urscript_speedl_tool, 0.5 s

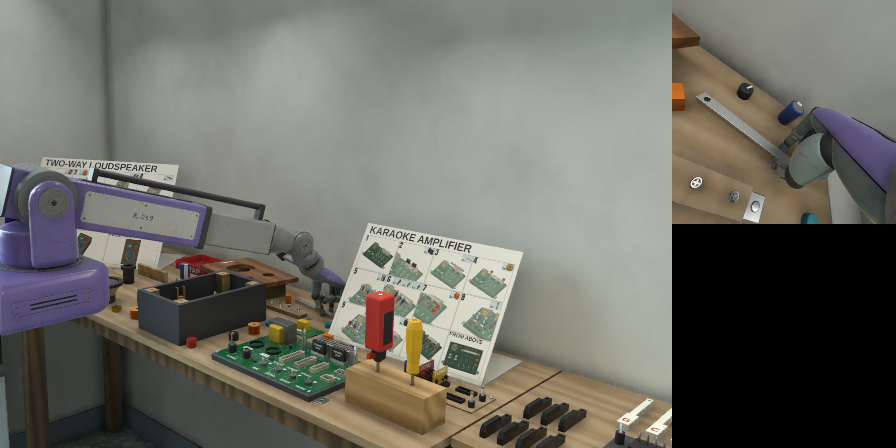R -9 631 1892, 0 100 0, 78 0 62, 0, tips 15 37 122, 15 64 122, 6 36 86, -8 32 78, -18 32 70. Base. Camera 646, 1 21 98, 100 -3 0

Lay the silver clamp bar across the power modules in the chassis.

speedl(in_tool([-0.008, -0.054, -0.089, 0.00, 0.00, -0.03]), a=5)
rq_move(255)
set_thumb([0.003, 0.031, -0.011])
set_index([0.005, -0.034, -0.011])
set_middle([0.002, -0.005, -0.010])
set_ring([0.001, -0.003, -0.012])
set_little([0.004, -0.005, -0.016])
set_base([0.000, 0.000, 0.000])
